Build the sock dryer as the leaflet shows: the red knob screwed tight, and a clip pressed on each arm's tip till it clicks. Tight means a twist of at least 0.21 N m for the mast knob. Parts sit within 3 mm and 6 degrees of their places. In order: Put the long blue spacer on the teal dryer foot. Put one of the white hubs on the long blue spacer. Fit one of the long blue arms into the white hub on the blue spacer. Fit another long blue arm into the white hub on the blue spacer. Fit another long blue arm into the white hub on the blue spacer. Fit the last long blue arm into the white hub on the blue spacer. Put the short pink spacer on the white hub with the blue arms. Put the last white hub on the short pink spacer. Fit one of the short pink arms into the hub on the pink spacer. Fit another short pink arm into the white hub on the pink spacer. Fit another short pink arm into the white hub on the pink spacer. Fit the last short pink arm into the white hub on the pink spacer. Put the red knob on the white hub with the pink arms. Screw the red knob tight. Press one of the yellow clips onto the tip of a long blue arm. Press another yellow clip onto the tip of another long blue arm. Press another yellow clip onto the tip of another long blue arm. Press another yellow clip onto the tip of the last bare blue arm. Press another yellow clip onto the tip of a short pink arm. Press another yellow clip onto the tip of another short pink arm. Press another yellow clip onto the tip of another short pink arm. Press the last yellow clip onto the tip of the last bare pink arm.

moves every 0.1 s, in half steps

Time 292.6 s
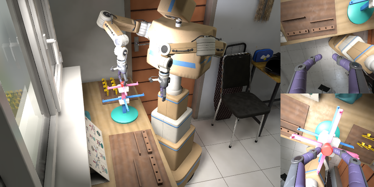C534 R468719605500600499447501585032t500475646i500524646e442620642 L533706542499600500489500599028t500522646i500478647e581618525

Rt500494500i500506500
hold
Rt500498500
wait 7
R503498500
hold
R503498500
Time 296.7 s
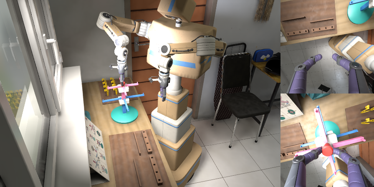C534 R468720605499600499508501600024t500480645i500521646e441622642 L533706542499600500489500599028t500522646i500478647e581618525

R503496500500528500500
R501496501500528500500e501496499
R501496501500528500500
R503496500500528500500
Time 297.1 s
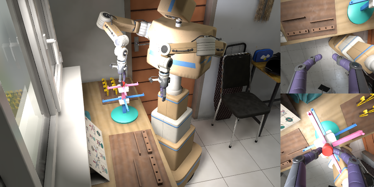C534 R468720605499600500527500596024t500480645i500521646e442621642 L533706542499600500489500599028t500522646i500478647e581618525

R503496500500524500500
R501496501499514499500
R501496501499508501500
R503496500499506501500
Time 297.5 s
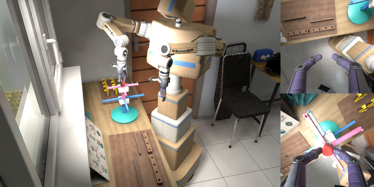C534 R468720605499600499535501594024t500480645i500521646e441622642 L533706542499600500489500599028t500522646i500478647e581618525

R503496500500506500500
R503496500500506500500
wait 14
Rt500517494i500474490
Rt500499500i500499500
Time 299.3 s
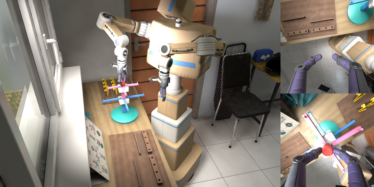C534 R468720605499600499536501593025t500480645i500521646e441622642 L533706542499600500489500599028t500522646i500478647e581618525

Rt500498500i500502500
Rt500496500i500503500
Rt500494500i500505500
R503498503500502500500t500494500i500506500
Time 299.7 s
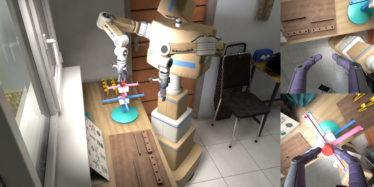C534 R468719604499600499537501593034t500475645i500525646e441622642 L533706542499600500489500599028t500522646i500478647e581618525

Ri500504500
hold
hold
hold
Rt500499501
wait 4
Rt500506500i500495500
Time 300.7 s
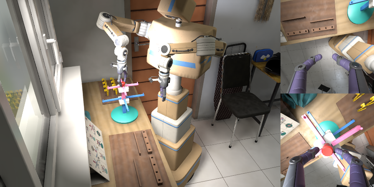C534 R468719605499600499538501593042t500470646i500529646e441622642 L533706542499600500489500599028t500522646i500478647e581618525

hold
Rt500506500
Rt500506500i500495500
Rt500506500i500495500
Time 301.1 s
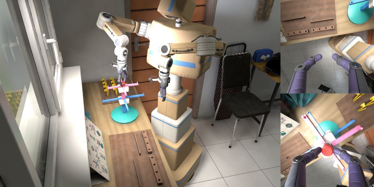C534 R468719605499600499538501593029t500478647i500523647e441622642 L533706542499600500489500599028t500522646i500478647e581618525

Rt500501499
R503496500500494500500t500512496i500485495
R503496500500484500500t500524489i500467484
R503496500500470500500t500534481i500455471
R504496501500458500500t500533482i500455472
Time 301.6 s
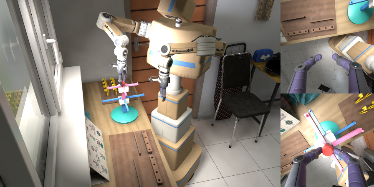C534 R468720604500600499528501596025t500481646i500522646e441622642 L533706542499600500489500599028t500522646i500478647e581618525

R504496501500448500500i500454472
R503496503499442501500
R503496503499442501500e506492497
R503496503501444501500
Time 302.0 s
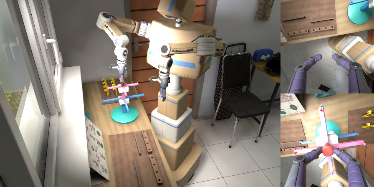C534 R468720604500600499490501599024t500481645i500522646e442621642 L533706542499600500489500599028t500522646i500478647e581618525

R503496503501444501500
R503496503500444500500
R503496503500444500500
R503496503500444500500
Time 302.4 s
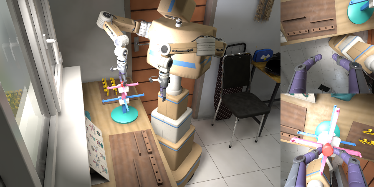C534 R468720604500600499452500588024t500481645i500522646e442620642 L533706541499600500489500599028t500522646i500478647e581618525

R503496503500444500500
R503496503500444500500
R501496501500448500500
R501496501500462500500e504494496
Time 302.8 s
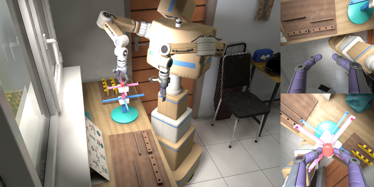C534 R468720604500600499422500562024t500481645i500522646e442620642 L533706542499600500489500599028t500522646i500478647e581618525

R501496501499476501500
hold
R501496501500496500500
hold
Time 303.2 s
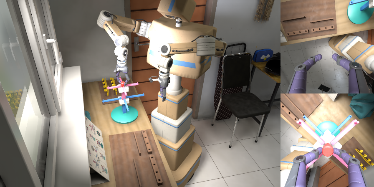C534 R468720605500600499415500553024t500481645i500522646e442619642 L533706542499600500489500599028t500522646i500478647e581618525

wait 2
Rt500519492i500472488
R501494501t500502500i500497500
Rt500498500i500502500
Rt500497500i500504500
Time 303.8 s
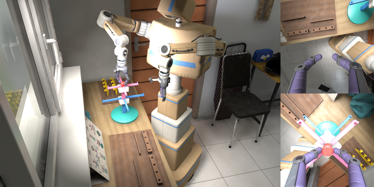C534 R468719605500600499415500553029t500478646i500524647e442619642 L533706542499600500489500599028t500522646i500478647e581618525

Rt500493499i500506499
R503492503t500492500i500506500
R503480503t500494500i500503500
R501468501t500498500
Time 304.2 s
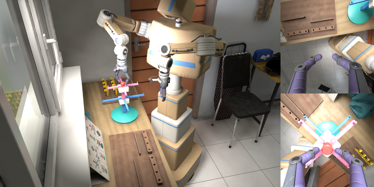C534 R468717605500600499415500553042t500470646i500529646e443618643 L533706542499600500489500599028t500522646i500478647e581618525

R497454500501502501500
R486448497501504501500
R455458488501510499500
R425478478504518496500
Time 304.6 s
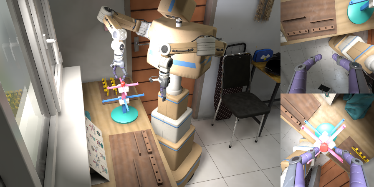C534 R462708603500600500418500558042t500470646i500529646e443613647 L533706542499600500489500599028t500522646i500478647e581618525

R403500469507530496500
R400522463507536496500
R410546465509544494500e492556460
R423566469507548493500
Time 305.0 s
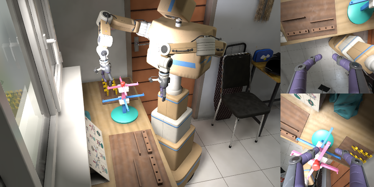C534 R442715596507600505437500578042t500470646i500529646e441620644 L533706542499600500489500599028t500522646i500478647e581618525

R444584479507548493500
R459596490504548493500e498590460
R475592500503540494500e495586477
R486578505501532496500
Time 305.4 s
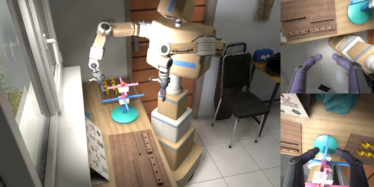C534 R433734594515599506464500593042t500470646i500529646e440637637 L533706542499600500489500599028t500522646i500478647e581618525

R493558507501522499500
R499536504500514500500
R503518503
hold
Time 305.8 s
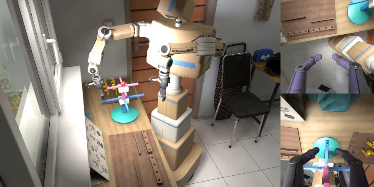C534 R432741595516599505472500596042t500470646i500529646e440644636 L533706542499600500489500599028t500522646i500478647e581617525

hold
hold
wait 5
R504508507
R506522511
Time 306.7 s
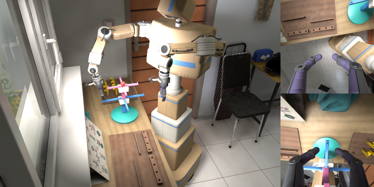C534 R432742595516599505472500596042t500470646i500529646e440644636 L533706542499600500489500599028t500522646i500478647e581617525

R508532514500502497500
R507534516
R507530513
R506522511
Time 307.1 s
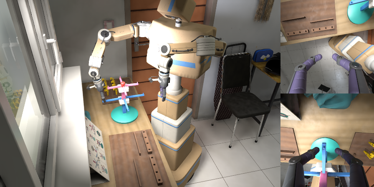C534 R433749598518598505473500596042t500470646i500529646e439649637 L533706542499600500489500599028t500522646i500478647e581618525

R503510509
R503502509
R503498509
R501496507
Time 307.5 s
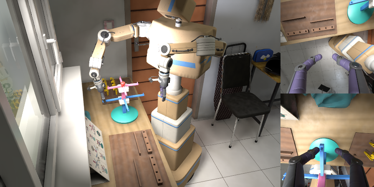C534 R433751599517598505473500596042t500470646i500529646e439650638 L533706542499600500489500599028t500522646i500478647e581617525

R500496506
hold
R504496501
hold
R504496501
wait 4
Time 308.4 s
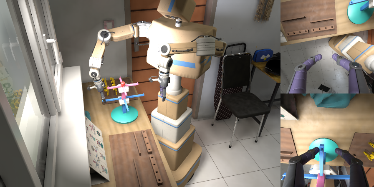C534 R433751600517598505473500596042t500470646i500529646e439650639 L533706542499600500489500599028t500522646i500478647e581617525

R503496503500498503500
R503496506
hold
hold
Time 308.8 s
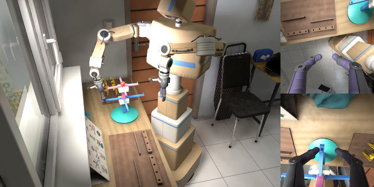C534 R433751600516599505472500596042t500470646i500529646e438649639 L533706542499600500489500599028t500522646i500478647e581617525

hold
R501498504500502500500
R500498506
R501498507
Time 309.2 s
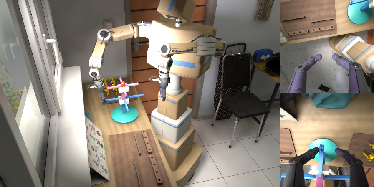C534 R433751601516599505473500596042t500470646i500529646e438650640 L533706542499600500489500599028t500522646i500478647e581618525

hold
R503496503
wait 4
Rt500501501
R504496504
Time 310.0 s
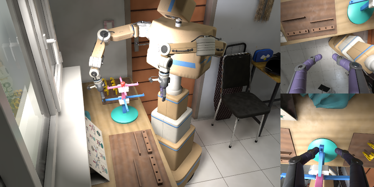C534 R433751601516599505473500596042t500470646i500529646e438649640 L533706542499600500489500599028t500522646i500478647e581617525

hold
hold
hold
R507496493
R509496486t500501499
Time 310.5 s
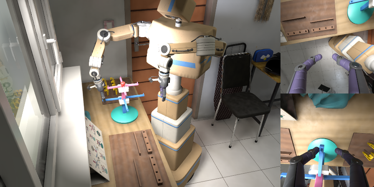C534 R433751601516599505473500596042t500471647i500529646e438649640 L533706542499600500489500599028t500522646i500478647e581617525

R509498480t500500499
R509498477
R510496479
R509494483500500500500
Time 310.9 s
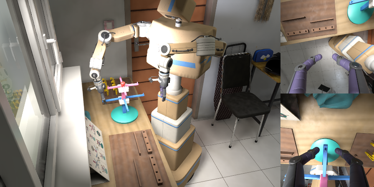C534 R434751596517598505473500596042t500471646i500529646e440650636 L533706542499600500489500599028t500522646i500478647e581617525

R506496492
hold
hold
R504496501
R503494500
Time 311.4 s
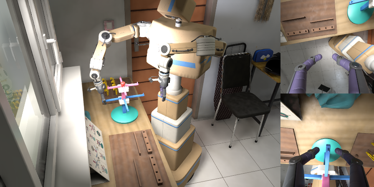C534 R434751595517598505473500596042t500471646i500529646e441650635 L533706542499600500489500599028t500522646i500478647e581617525

R500482500
R500466500
R500450500
R499438501
